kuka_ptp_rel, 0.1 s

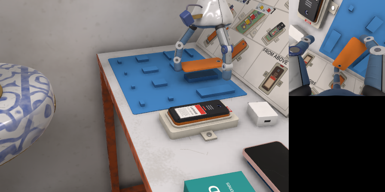R joints -5 39 -6 88 -9 55 -80, 576 -37 56, -2 -19 -98, 7 98 -19, 127, tips 0 -70 147, 62 35 147, -63 36 147. Torso joints 451. Camera 228 -538 337, 30 80 -52, 93 -36 -1

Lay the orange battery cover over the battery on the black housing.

PTP_REL {A1 1.93, A2 -2.03, A3 -0.09, A4 2.79, A5 0.08, A6 -1.24, A7 -1.79}
GRIP(123.0)
